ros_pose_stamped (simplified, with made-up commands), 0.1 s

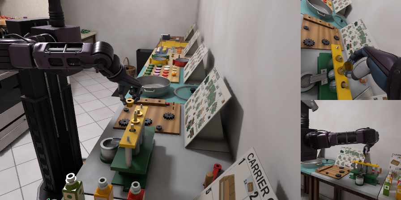R 540 -212 1086, 0 1 -100, 48 88 1, 25, tips 12 21 104, 20 58 105, 5 58 105, -8 35 47, -18 35 43. Base. Camera 863 -798 1408, -35 83 -43, 92 39 2
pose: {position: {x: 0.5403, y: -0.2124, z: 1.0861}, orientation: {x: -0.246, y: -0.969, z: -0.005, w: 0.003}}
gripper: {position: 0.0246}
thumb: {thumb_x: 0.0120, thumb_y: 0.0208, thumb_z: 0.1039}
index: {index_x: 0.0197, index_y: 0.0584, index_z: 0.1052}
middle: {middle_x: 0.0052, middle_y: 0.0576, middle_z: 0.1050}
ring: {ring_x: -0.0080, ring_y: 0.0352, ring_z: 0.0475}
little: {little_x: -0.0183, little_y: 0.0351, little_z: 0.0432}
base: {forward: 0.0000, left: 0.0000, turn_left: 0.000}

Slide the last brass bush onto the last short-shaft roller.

pose: {position: {x: 0.5660, y: -0.2490, z: 1.0717}, orientation: {x: -0.257, y: -0.966, z: -0.001, w: 0.000}}
gripper: {position: 0.0100}
thumb: {thumb_x: 0.0135, thumb_y: 0.0380, thumb_z: 0.0989}
index: {index_x: 0.0184, index_y: 0.0481, index_z: 0.1022}
middle: {middle_x: 0.0049, middle_y: 0.0492, middle_z: 0.1016}
ring: {ring_x: -0.0081, ring_y: 0.0353, ring_z: 0.0473}
little: {little_x: -0.0178, little_y: 0.0344, little_z: 0.0438}
base: {forward: 0.0001, left: 0.0000, turn_left: 0.000}
